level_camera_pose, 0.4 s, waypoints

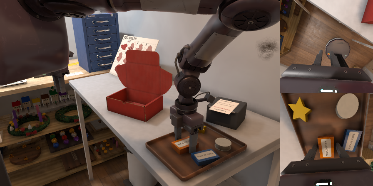R 128 420 603, 0 100 0, 45 0 -89, 64. L -373 321 914, 0 100 0, 81 0 -58, 25. Base. Camera 441, -2 36 93, 100 5 0
R532605401500600500545500411064 L407580479500600500581500442025 B500500500

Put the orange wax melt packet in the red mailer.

R532605401500600500544500410042
